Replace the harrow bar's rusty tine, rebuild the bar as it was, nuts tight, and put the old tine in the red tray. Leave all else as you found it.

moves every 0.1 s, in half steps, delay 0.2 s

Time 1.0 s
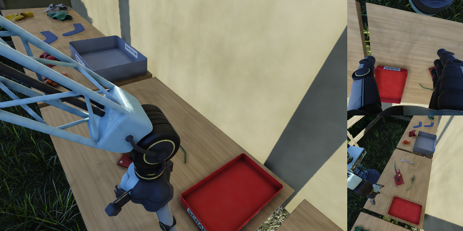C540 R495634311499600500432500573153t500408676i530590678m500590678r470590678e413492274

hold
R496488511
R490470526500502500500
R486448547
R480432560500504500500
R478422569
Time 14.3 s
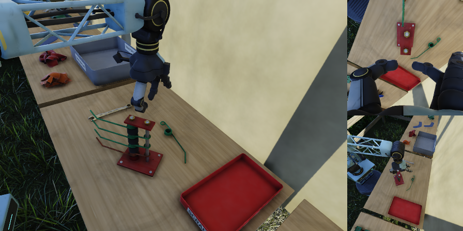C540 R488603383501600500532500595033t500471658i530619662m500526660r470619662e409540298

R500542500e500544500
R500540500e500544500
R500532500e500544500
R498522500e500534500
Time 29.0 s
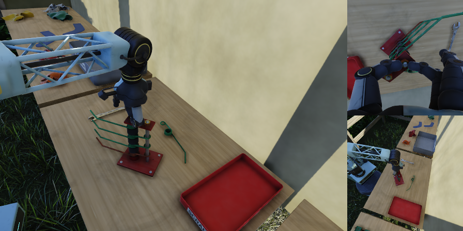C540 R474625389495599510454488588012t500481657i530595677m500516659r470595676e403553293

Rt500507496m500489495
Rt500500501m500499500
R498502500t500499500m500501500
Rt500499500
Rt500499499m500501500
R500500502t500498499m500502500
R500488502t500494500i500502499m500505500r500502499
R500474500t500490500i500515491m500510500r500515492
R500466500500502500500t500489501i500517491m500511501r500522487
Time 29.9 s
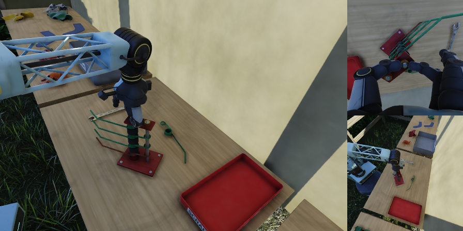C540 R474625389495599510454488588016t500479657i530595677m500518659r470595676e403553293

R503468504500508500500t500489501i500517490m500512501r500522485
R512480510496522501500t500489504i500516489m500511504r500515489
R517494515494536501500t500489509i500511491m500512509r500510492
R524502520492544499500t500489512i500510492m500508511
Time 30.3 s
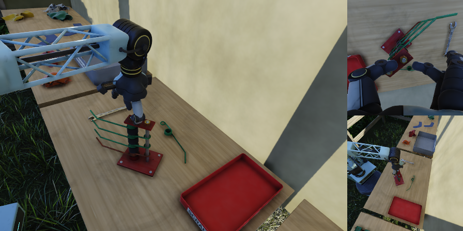C540 R474619389495599511456488589037t500469658i530611668m500529660r470614666e403553293

R522500520494548499500t500488515m500511514r500503497
R522500520494548499500t500488511m500511510
R524500520494548499500i500501499r500501499
R524502520492546499500t500496502
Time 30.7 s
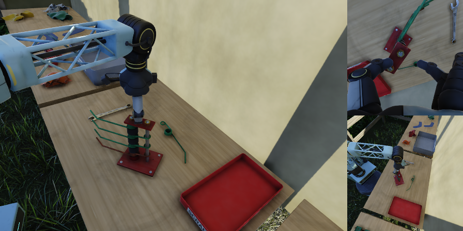C540 R477618392497600507479492597061t500457667i530623659m500541670r470623658e407555298

R522502520492546499500
R520502519494540499500
R517506515496532499500
R509510506498518498500
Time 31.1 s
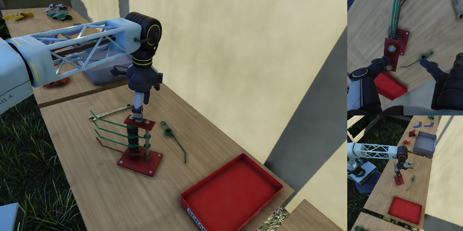C540 R483618397499600502518498598081t500446677i530624657m500551678r470624657e413558305

R502512502
R498510498
R500512500
R500508500
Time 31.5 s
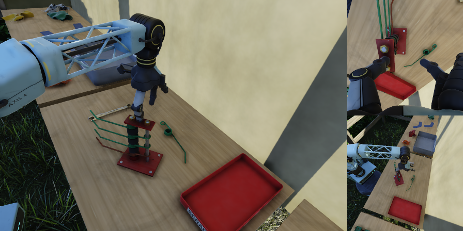C540 R485620399500600500533500594080t500447676i530625657m500551678r470624657e415560308

hold
hold
R508502499
R515500493
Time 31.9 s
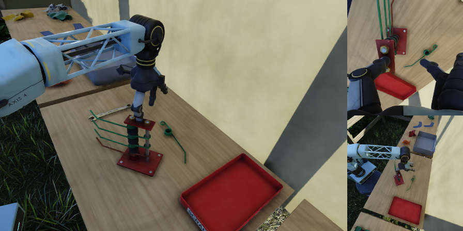C540 R485621399500600499533501595080t500448676i530625657m500551678r470624657e415560308

R516498479
R514498467
R522500466
R536500473
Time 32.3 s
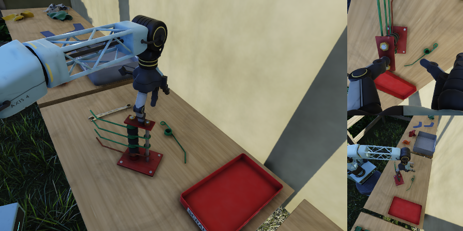C540 R487621397500600499533501595080t500447676i530625657m500551678r470624657e415560308

R545502490
R542502509
R531502525t500503500
R516502534t500504500e533522523
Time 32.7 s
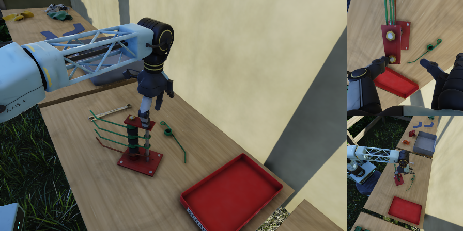C540 R493620392500600500533500594083t500444676i530625657m500551678r470624657e417560306

R497500537t500504500
R482500534t500504500
R464500527t500504500
R452500515
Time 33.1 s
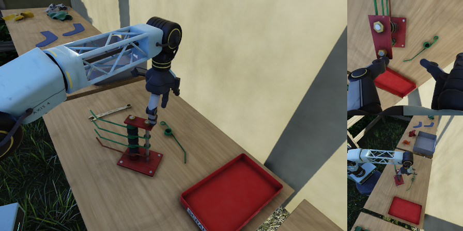C540 R497621397500600499532501595082t500446676i530625657m500551678r470624657e423565310

R458500491t500498500
R471500475
R486500466t500495500
R503500463t500493500
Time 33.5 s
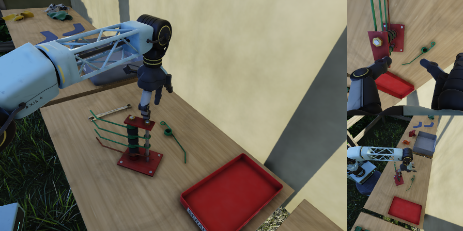C540 R491621401500600499532500595075t500452676i530625657m500551678r470624657e419562310

R524500463
R539500471t500493500
R547504490t500497500
R542504509t500500501
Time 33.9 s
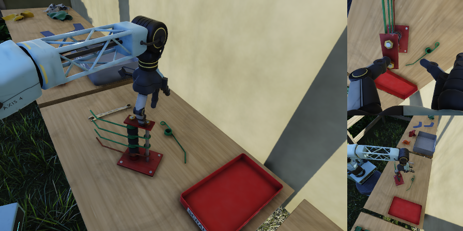C540 R488620394500600500533500594081t500447676i530625657m500551678r470624657e415559305

R527502526
R514500532t500503501
R494498536
R478500536t500506500
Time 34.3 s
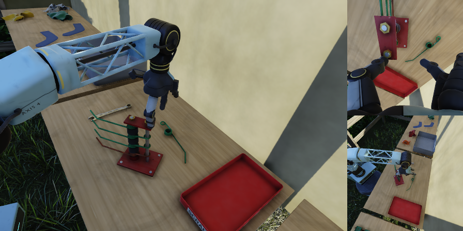C540 R497621394500600500533500594085t500443676i530625657m500551678r470624657e421563308

R462500525t500506500
R448500515
R445500500
R467500477t500496500
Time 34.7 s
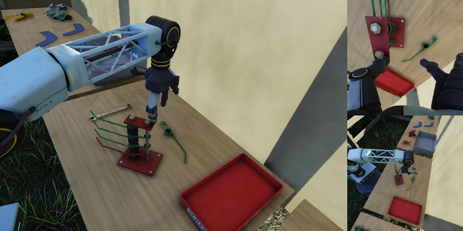C540 R496620399501600499530501595077t500450676i530625657m500551678r470624657e422564311

R489500463t500495500
R507500458t500493500
R524500463t500494500
R541500470t500493500
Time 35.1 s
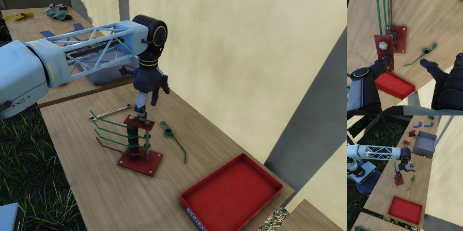C540 R487620398500600500532500595076t500452676i530625657m500551678r470624657e415560307

R547502490
R538502509t500501500
R523500526t500503500
R512502534
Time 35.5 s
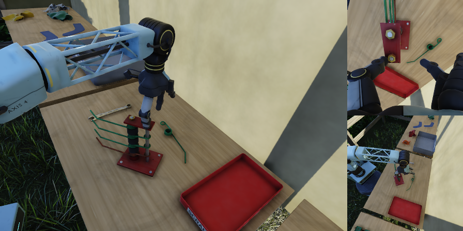C540 R494620392500600500533500594085t500443676i530625657m500551678r470624657e417561306

R494500536t500504500
R477500533t500505500
R462498523t500505500
R448500515t500503500
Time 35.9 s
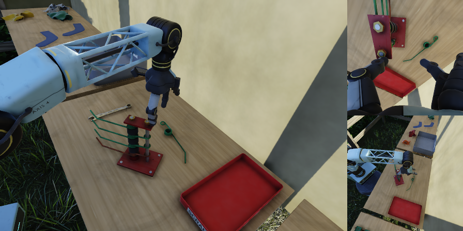C540 R497621397500600499532500595084t500444676i530625657m500551678r470624657e422564310

R450500495
R471498473t500496500
R489500463
R507500460t500493500
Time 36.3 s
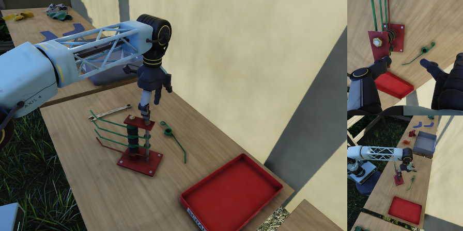C540 R490620401500600499531501595076t500452676i530625657m500551678r470624657e418562310

R526500463t500492501
R543500470t500492501
R549502489
R538502509t500501500
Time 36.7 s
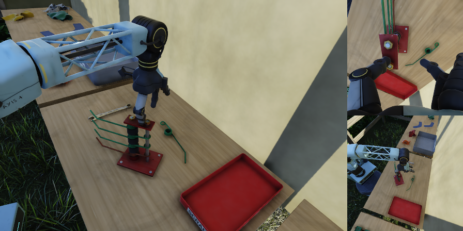C540 R487620395500600500533500594078t500450675i530625657m500551678r470624657e414559306

R523498526t500503500
R510500533t500504500
R492500536t500505500e517512517
R477500531t500506500
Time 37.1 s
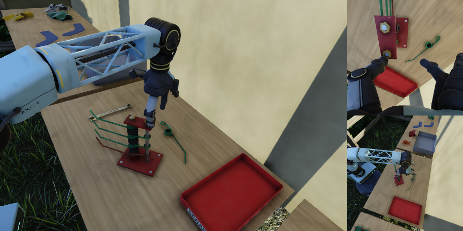C540 R496620393500600500533500594085t500443676i530625657m500551678r470624657e420563308

R461500521t500505499
R447500512
R452500492t500498500
R473498472t500496500
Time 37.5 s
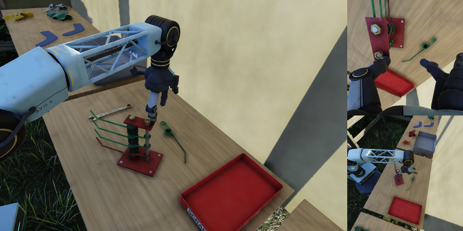C540 R495620400500600499530500595076t500451676i530625657m500551678r470624657e422564311

R491500463t500494501
R509500460t500492501
R528500462t500491501
R543500470t500492500
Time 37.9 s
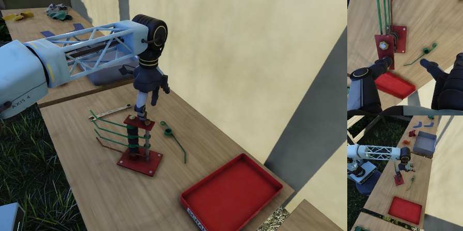C540 R487620398500600500532500595074t500453675i530625657m500551678r470624657e416560307

R549502489t500498500
R539500511t500501500
R521500527t500503500
R510500531t500504500
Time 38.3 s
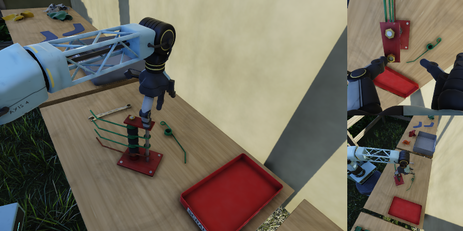C540 R494620392500600500533500594085t500442676i530625657m500551678r470624657e418561305

R502500524t500505500
Rt500506500
Rt500505500
hold
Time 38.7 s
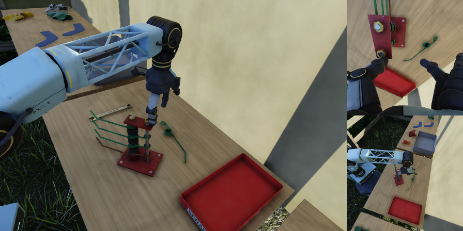C540 R498620397500600500532500595085t500443676i530625657m500551678r470624657e423564310

Rt500503500
R492500503
R482500513t500501500
R471500519
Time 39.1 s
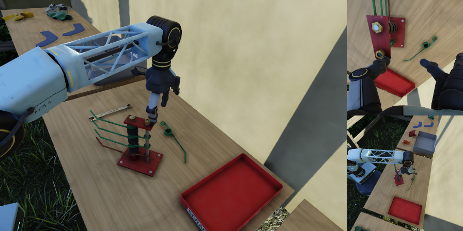C540 R497620398500600500532500595079t500448676i530625657m500551678r470624657e423564310

R460500513t500498500
R459498499t500496500
R466498482t500494500
R478500469t500493500
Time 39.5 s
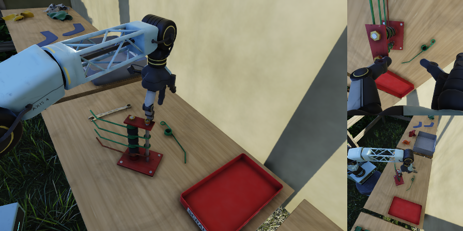C540 R493620401500600500532500595075t500452676i530625657m500551678r470624657e421564311

R495500460t500492500
R515500461t500491500
R534502465t500492500
R545502480
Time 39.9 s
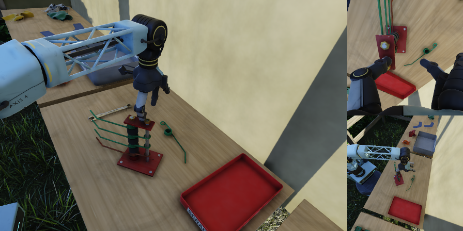C540 R487620397500600500532500595077t500451675i530625657m500551678r470624657e415560307

R542502498t500501501
R529500517t500503501
R517500529t500504501
R502500534t500504500
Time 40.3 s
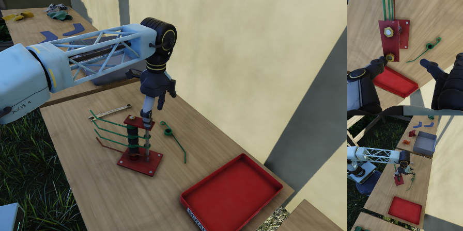C540 R494620392500600500533500594086t500441675i530625657m500551678r470624657e418561306

R486500535t500506500
R468500526t500505500
R454498514t500502500
R457498496
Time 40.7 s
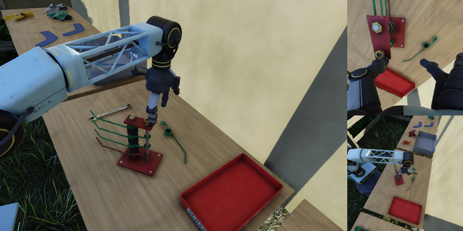C540 R497620398500600500532500595081t500447676i530625657m500551678r470624657e422564311

R468500479t500496500
R482500469t500495500
R499498462t500494500
R515500461t500494500
